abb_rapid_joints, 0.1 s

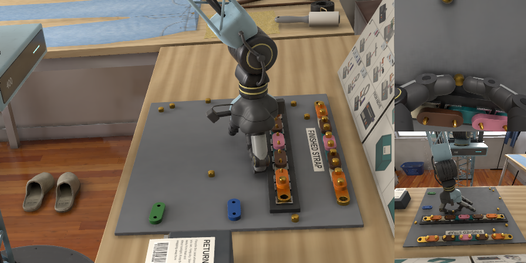R joints 30 52 30 104 -36 35 -80, 701 -76 775, -2 7 -100, -18 98 7, 9, tips 0 -19 158, 30 125 157, 0 14 161, -30 124 157. Torso joints 496. Camera 714 -1305 1512, -10 88 -47, 99 6 -9
MoveAbsJ [30.5,52.4,29.5,104.3,-36.0,34.6,-80.3], vmax, fine, tool0;
g_MoveTo 9.4;
Set_thumb [0.0,-18.8,158.1];
Set_index [30.3,124.8,157.0];
Set_middle [0.0,13.9,160.5];
Set_ring [-30.3,124.5,156.8];
Set_torso [495.6];

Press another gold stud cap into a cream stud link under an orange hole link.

g_MoveTo 0.0;
Set_thumb [0.0,-16.8,156.1];
Set_index [30.3,124.8,157.2];
Set_middle [0.0,8.9,157.5];
Set_ring [-30.3,123.6,157.0];
